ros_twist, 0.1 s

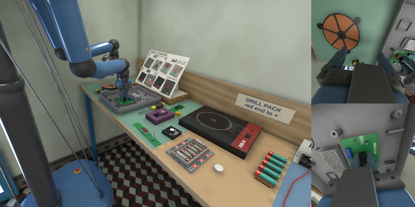R 414 -20 884, 1 1 -100, -100 0 -1, 24. L 470 210 973, 0 0 -100, 1 -100 0, 94. Base. Camera -45 -841 1295, 61 67 -43, 76 -65 7

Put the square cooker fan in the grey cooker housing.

right_twist: {linear: {x: 0.002, y: 0.002, z: 0.036}, angular: {x: 0.00, y: 0.00, z: 0.00}}
right_gripper: {position: 0.032}
left_twist: {linear: {x: 0.000, y: 0.000, z: 0.000}, angular: {x: 0.00, y: 0.00, z: 0.00}}
left_gripper: {position: 0.094}
cmd_vel: {linear: {x: 0.000, y: 0.000}, angular: {z: 0.00}}
